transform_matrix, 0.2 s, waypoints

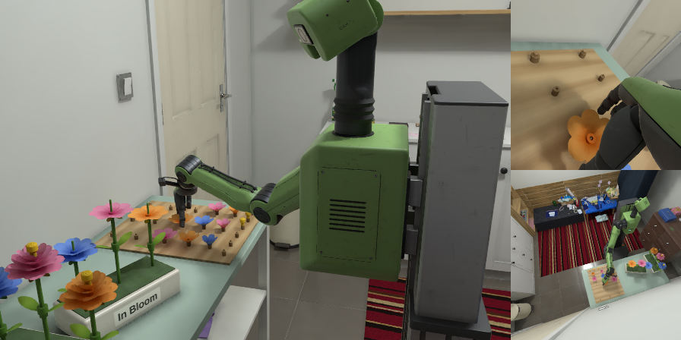R 645 -490 42, 4 3 -100, 53 -85 0, 58, tips 15 -3 124, 15 96 125, 6 43 74, -10 40 66. Base. Camera 1 764 643, 28 -91 -30, -96 -29 -1
matrix: 0.845 0.532 0.045 0.645 0.531 -0.846 0.034 -0.490 0.056 -0.005 -0.998 0.042; gripper: 0.058; thumb: 0.015 -0.003 0.124; index: 0.015 0.096 0.125; middle: 0.006 0.043 0.074; ring: -0.010 0.040 0.066
base: 0.000 0.000 0.000

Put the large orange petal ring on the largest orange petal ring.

matrix: 0.842 0.537 0.049 0.645 0.536 -0.844 0.030 -0.490 0.058 0.001 -0.998 0.041; ring: -0.010 0.041 0.066
